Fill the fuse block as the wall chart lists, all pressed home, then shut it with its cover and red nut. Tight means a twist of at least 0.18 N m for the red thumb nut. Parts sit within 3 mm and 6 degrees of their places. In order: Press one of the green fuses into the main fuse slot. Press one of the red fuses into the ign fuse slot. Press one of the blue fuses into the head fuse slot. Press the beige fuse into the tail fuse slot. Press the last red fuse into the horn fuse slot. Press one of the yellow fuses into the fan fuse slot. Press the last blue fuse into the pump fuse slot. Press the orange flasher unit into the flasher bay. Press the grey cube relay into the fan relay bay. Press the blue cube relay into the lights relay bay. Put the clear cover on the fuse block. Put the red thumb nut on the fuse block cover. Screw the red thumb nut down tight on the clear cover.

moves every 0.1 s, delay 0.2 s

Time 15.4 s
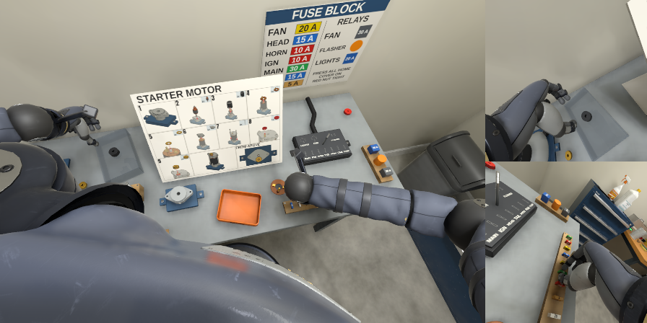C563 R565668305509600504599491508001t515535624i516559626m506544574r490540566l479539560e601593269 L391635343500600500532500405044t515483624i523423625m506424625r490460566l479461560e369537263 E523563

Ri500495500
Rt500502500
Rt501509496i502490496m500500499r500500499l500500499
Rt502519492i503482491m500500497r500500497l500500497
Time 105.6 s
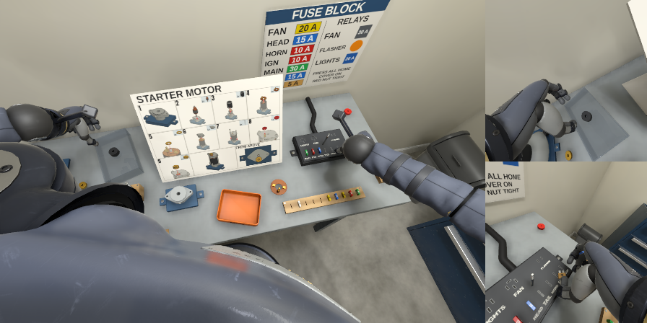C563 R589661349490595529590497544016t517525606i517569608m506543574r490540566l478539560e613589260 L391635343500600500532500405044t515483624i523423625m506424625r490460566l479461560e369538263 E523563

R500502500504518500500
R499503500504518500500
R499503500504518500500
R500502500505518499500
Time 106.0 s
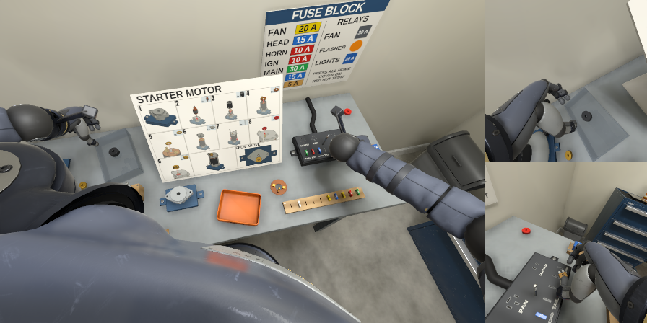C563 R589662349498593537599496516016t517525606i517569608m506543574r490540566l478539560e607593263 L391636343500600500532500405044t515483624i523423625m506424625r490460566l479461560e369538263 E523563

R500502499505519499500e483506510
R499502500505519500500
R499502501505518500500
R499502500504518500500
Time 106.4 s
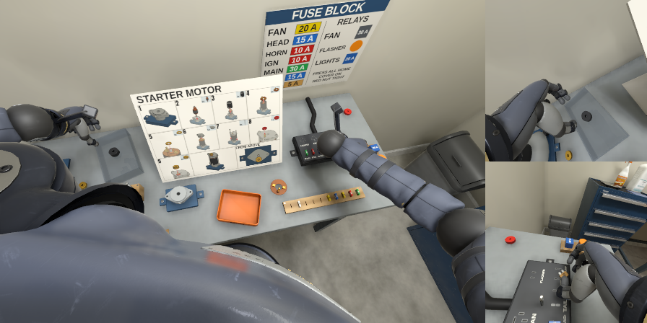C563 R589663349509590542599495488016t517525606i517569608m506543574r490540566l478539560e599597267 L391635343500600500532500405044t515483624i523423625m506424625r490460566l479461560e369538263 E523563

R499502500504518500500
R499502500505518500500
R499502501505517499500
R500502501503513499500
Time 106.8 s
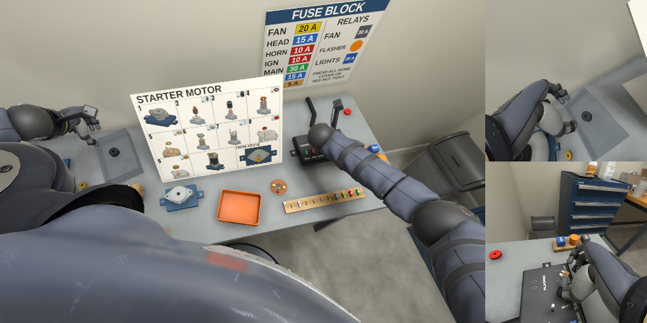C563 R589663349521587544592497461016t517525606i517569608m506543574r490540566l478539560e590600270 L391635343500600500532500405044t515483624i523423625m506424625r490460566l479461560e369538263 E523563

R500501500501508500500
R500500500501504500500
hold
hold
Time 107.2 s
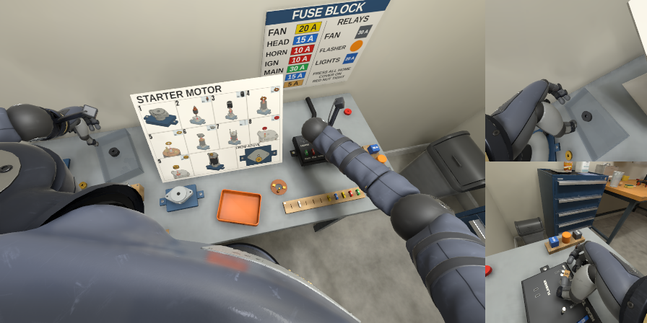C563 R589664349531585543582499443016t517525606i517569608m506543574r490540566l478539560e583601274 L391636343500600500532500405044t515483624i523423625m506424625r490460566l479461560e369538263 E523563

R500503499
R500506499500499501500
R500508500
R500508500
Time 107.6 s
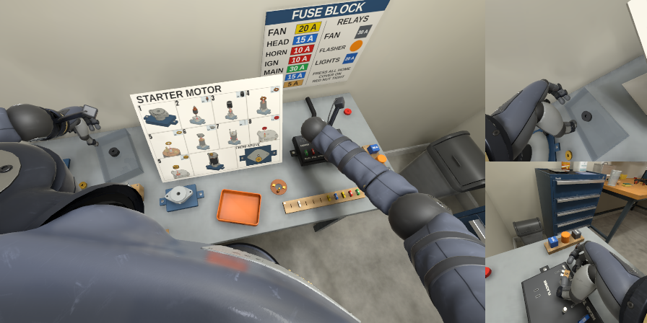C563 R589665349531585543582499442016t517525606i517569608m506543574r490540566l478539560e582601274 L391635343500600500532500405044t515483624i523423625m506424625r490460566l479461560e369538263 E523563

R499507500
R500505499
hold
hold
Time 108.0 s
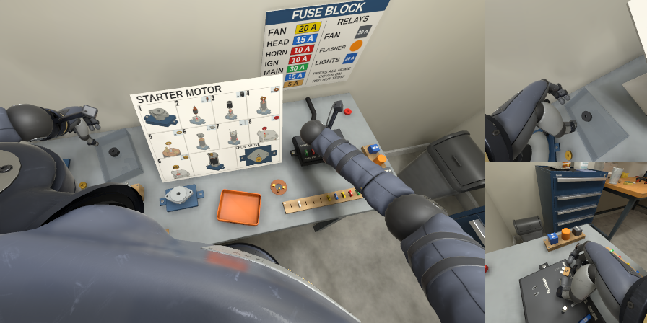C563 R589668349530585544582500443016t517525606i517569608m506543574r490540566l478539560e581602274 L391635343500600500532500405044t515483624i523423625m506424625r490460566l479461560e369538263 E523563

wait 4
R500501500t501500501
hold
hold
hold
Rt500505500i501495500
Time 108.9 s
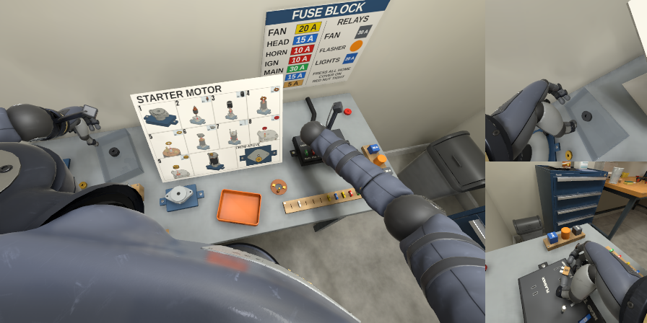C563 R589669349530585544582500443016t518525607i517569608m506543574r490540566l478539560e581602274 L391635343500600500532500405044t515483624i523423625m506424625r490460566l479461560e369538263 E523563

hold
Ri500495500
Ri500495500
R501500500i500495500
Rt499502500i500495500
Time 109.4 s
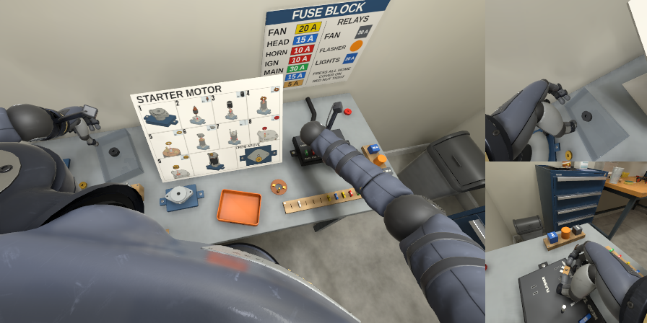C563 R589669349530585544582500443009t518529607i518564608m506543574r490540566l478539560e581602274 L391636343500600500532500405044t515483624i523423625m506424625r490460566l479461560e369538263 E523563

Rt500503500i501495500
Rt500500499i500499499
Rt500502498i501497498m500501499r500500498l501500499
Rm501500497r500500497l501500497
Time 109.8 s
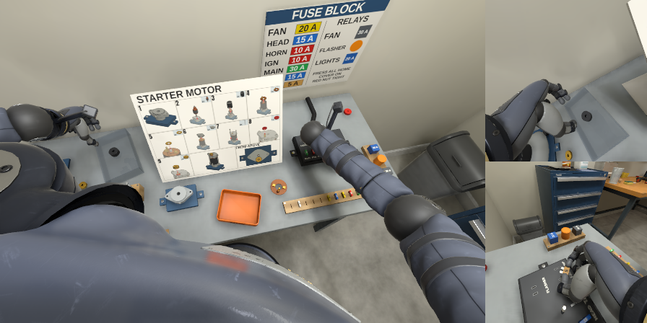C563 R589668349530585544582500443006t518530607i518560609m506543574r490540566l478539560e581602274 L391635343500600500532500405044t515483624i523423625m506424625r490460566l479461560e369538263 E523563

Rt500501499i500498499r500500497
Rm500500497r500500497l500500497
Rm500500497
Rr500501498l500501498
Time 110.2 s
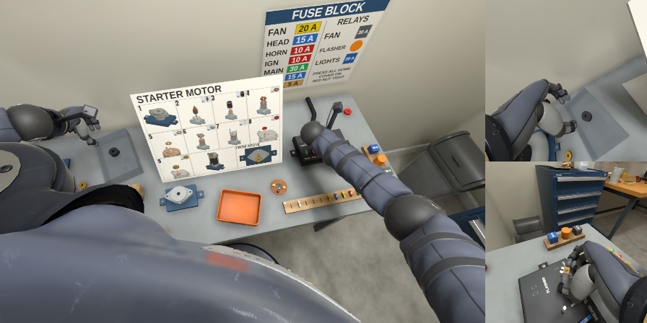C563 R589669349530585544582500443006t518531606i518561608m507543571r490540563l479539557e581602274 L391635343500600500532500405044t515483624i523423625m506424625r490460566l479461560e369538263 E523563

hold
hold
R500501500
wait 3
R500498500
R500494500t500502500m500501499
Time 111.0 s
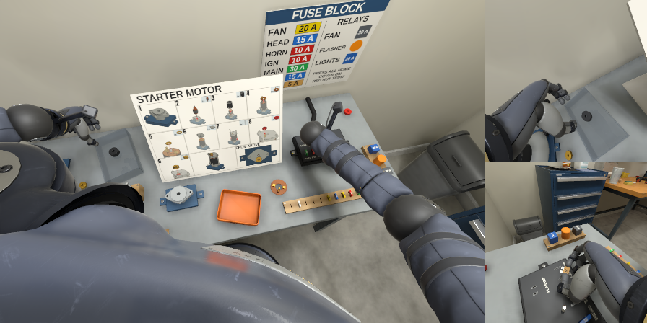C563 R589669349530585544582500443006t518530606i518561608m507543568r490541561l479540555e581602274 L391635343500600500532500405044t515483624i523423625m506424625r490460566l479461560e369538263 E523563

R501492500t500501500
R500491500
R500490500
R500490500
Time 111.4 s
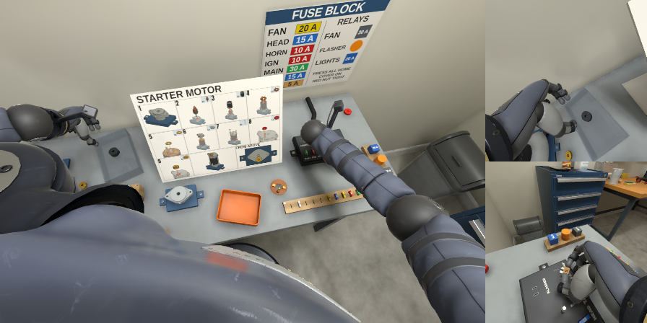C563 R589667349530585544582500443006t518531607i518561608m507544568r490541561l479540555e582602273 L391635343500600500532500405044t515483624i523423625m506424625r490460566l479461560e369538263 E523563

R501491500
R500492500
R500495500
hold
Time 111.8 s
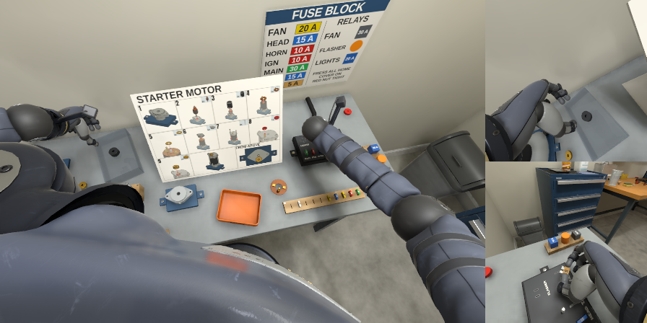C563 R589662349530585544582500443007t518531607i518561608m507544568r490541561l479540555e584601273 L391635343500600500532500405044t515483624i523423625m506424625r490460566l479461560e369538263 E523563

hold
hold
R498500496497496500500
R496499492495491500500
R495499489493487499500
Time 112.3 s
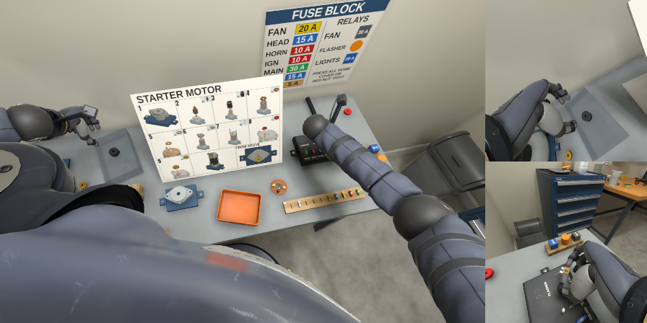C563 R589661349530585544582500443007t518531607i518561608m507544568r490541561l479540555e584601273 L391635343500600500532500405044t515483624i523423625m506424625r490460566l479461560e369538263 E523563

R493499487491485499500
R493499486490484499500e516497493
R492499486490484499500
R492499486489484499500
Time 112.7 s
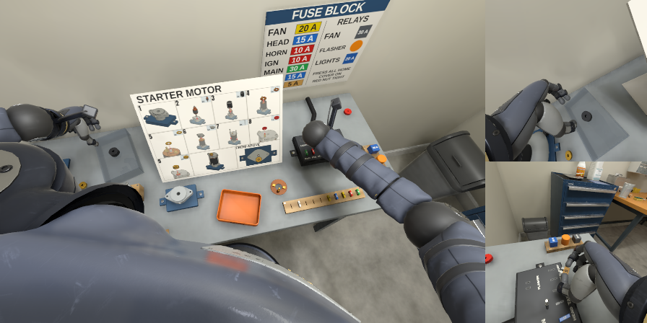C563 R586661345524589539591494459007t518531607i518561608m507544568r490541561l479540555e590601270 L391635343500600500532500405044t515483624i523423625m506424625r490460566l479461560e369538263 E523563

R492499487489484499500
R493499487490484499500
R492499487490484499500
R492499487490484499500
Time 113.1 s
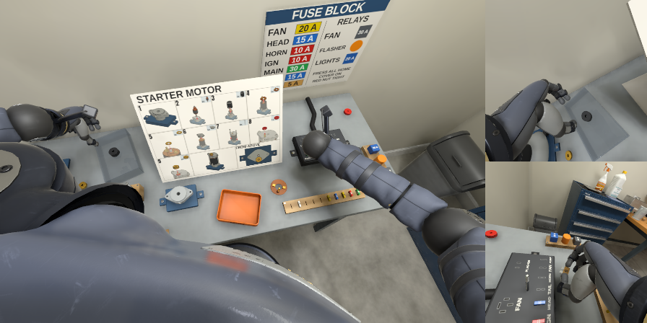C563 R582661338517594529598488484007t518531607i518561608m507544568r490541561l479540555e596600266 L391635343500600500532500405044t515483624i523423625m506424625r490460566l479461560e369538263 E523563

R492499487490484499500e512492497
R492499487490484500500e512491498
R492499486490484500500
R491499487490484499500
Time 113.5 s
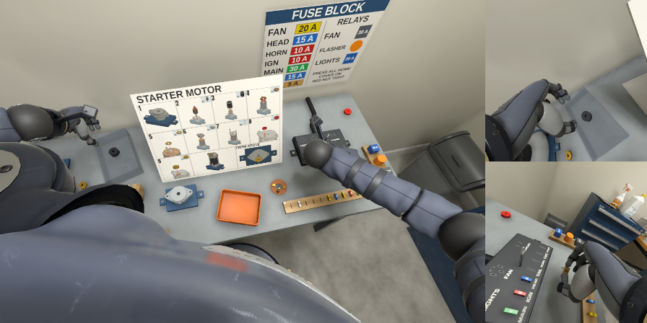C563 R579660332513597519598485511007t518531607i518561608m507544568r490541561l479540555e601598264 L391635343500600500532500405044t515483624i523423625m506424625r490460566l479461560e369538263 E523563

R492500487490484499500
R491499487490484499500
R491499487490484499500
R491499487490484499500e507491501
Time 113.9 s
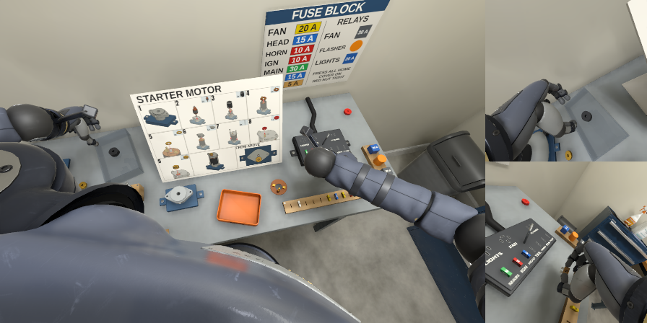C563 R575660326511599506592488536007t518531607i518561608m507544568r490541561l479540555e605595263 L391635343500600500532500405044t515483624i523423625m506424625r490460566l479461560e369538263 E523563

R492500487490484499500
R493500488490484497500
R493501489491485495500
R493501491492485493500
